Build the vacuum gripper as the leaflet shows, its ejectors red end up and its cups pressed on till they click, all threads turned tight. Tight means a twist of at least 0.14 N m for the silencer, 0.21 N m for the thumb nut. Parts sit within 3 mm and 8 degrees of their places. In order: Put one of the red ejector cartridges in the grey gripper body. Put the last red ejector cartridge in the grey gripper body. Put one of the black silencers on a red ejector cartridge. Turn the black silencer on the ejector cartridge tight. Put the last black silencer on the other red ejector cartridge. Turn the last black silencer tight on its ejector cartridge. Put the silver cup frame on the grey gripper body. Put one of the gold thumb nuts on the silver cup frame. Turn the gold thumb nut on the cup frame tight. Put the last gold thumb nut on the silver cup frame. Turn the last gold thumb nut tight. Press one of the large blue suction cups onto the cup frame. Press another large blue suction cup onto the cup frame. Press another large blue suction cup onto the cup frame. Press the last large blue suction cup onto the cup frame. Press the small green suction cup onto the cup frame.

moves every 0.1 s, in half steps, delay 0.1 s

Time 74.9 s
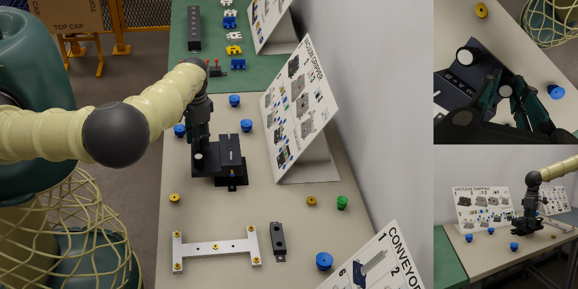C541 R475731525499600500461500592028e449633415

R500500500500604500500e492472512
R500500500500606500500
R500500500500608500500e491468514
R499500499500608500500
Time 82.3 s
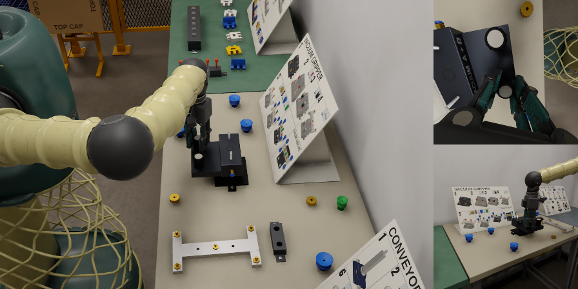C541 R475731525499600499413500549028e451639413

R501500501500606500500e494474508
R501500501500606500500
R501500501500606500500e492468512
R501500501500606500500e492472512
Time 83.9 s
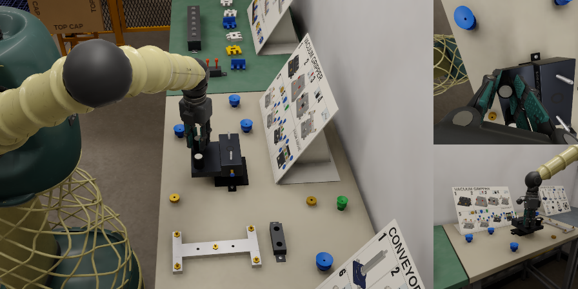C541 R476731525500600500586500448028e442609429

R496500498499612501500e478448547
R496500498499614501500
R496500498499616501500e473444563
R496500501500616503500
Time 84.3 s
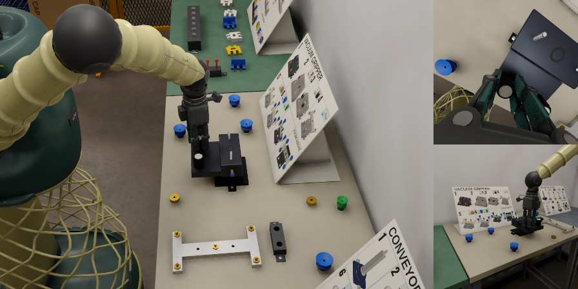C541 R476731525500600500519500402028e438598440

R496500501501616501500e470444571
R496500501500616500500
R496500501500616500500e465450583
R496500501500616500500
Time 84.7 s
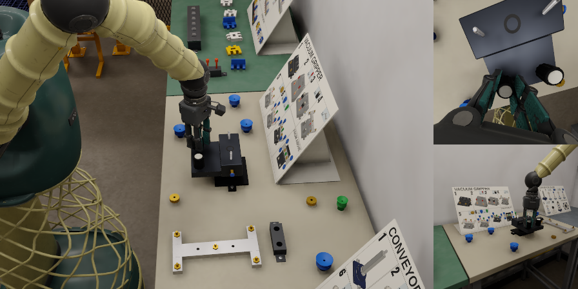C541 R476731525500600500438500422028e431586456

R496498501500608500500e465460586
R497498503500594500500
R497498503499576501500
R497498503499558501500e481484550
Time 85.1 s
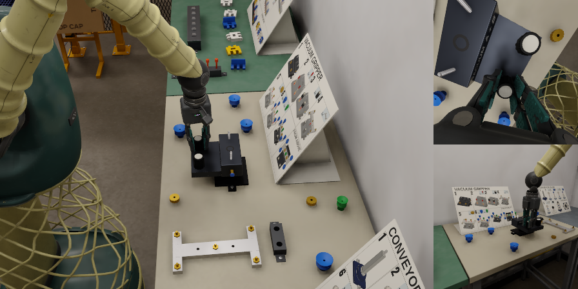C541 R476731524500600500401500490028e425578472

R497498503500544500500
R497498503500534500500
R499498501500522500500
hold
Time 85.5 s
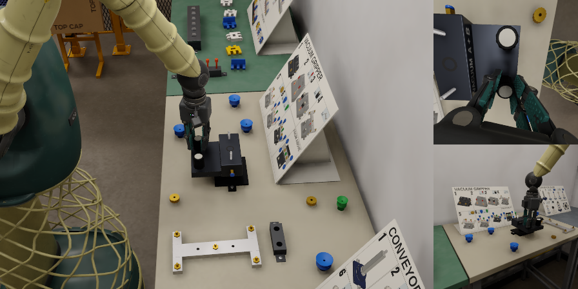C541 R476731524500600500403500522028e421575481

hold
R500498503500502500514
hold
R499498501500500500500
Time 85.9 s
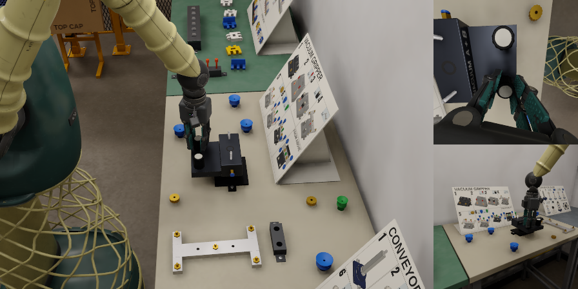C541 R476731524500600500404500529028e421575483

hold
R500496500500496500500
R500478500500482500500e494496470
R500456497500468500518e485492443
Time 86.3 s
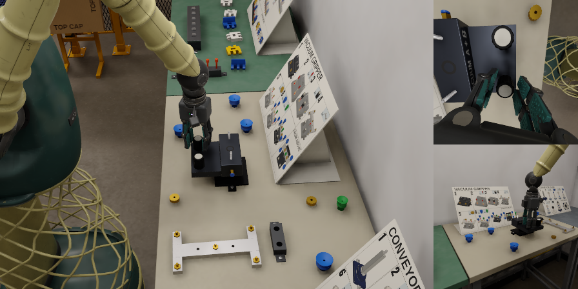C541 R476731525500600500404500529042e421574482

R504446472500458500500e480492416
R510450440500450500500e481498390
R515470407500438500500e490516362
R520490386499426501500e498534347
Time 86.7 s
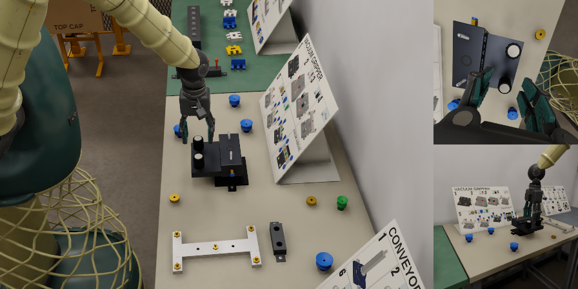C541 R477720519500600500400500498060e417573465

R522506376499418501500e500550343
R521514375500416500500e494558345
R518520378500418500500e488566354
R517524379497418500500e483572363
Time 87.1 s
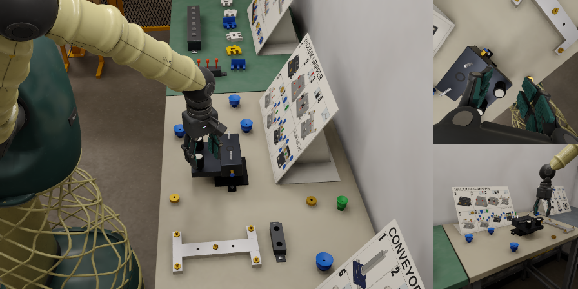C541 R481720493500600501418500443060e415583431

R519530379497418500500e479576373
R519536382499420499500e475578384
R518540383499426499500e473578397
R516546387497434500500e477574413
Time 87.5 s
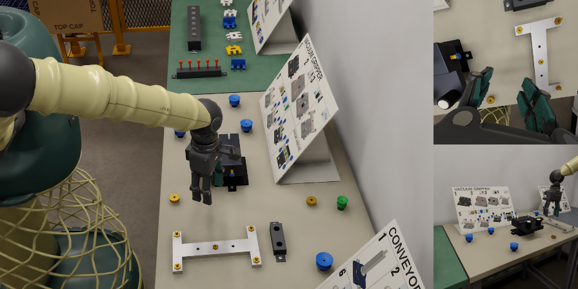C541 R484726470499600501458501409060e410600402

R515550404497448500500e484562436
R514550427497464500500e493550457
R510542455497482500500
R502534479
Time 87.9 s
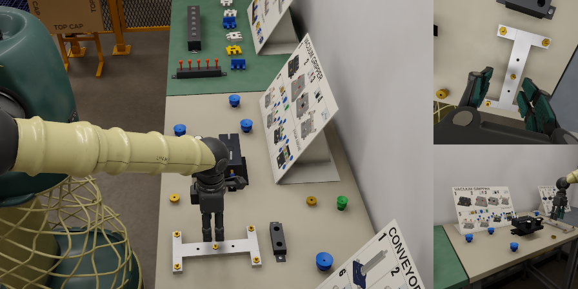C541 R487737446499600501504501400060e406614387

R500520494
R500510500500500500500
hold
hold
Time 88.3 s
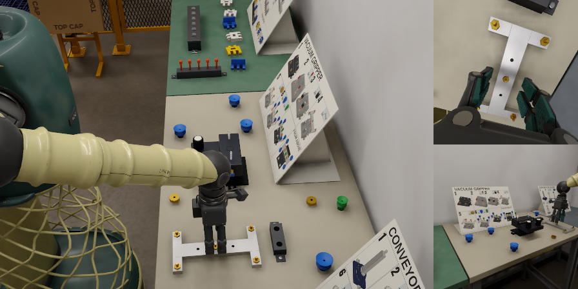C541 R487742443499600500507500400060e407616386

hold
hold
hold
R501522501
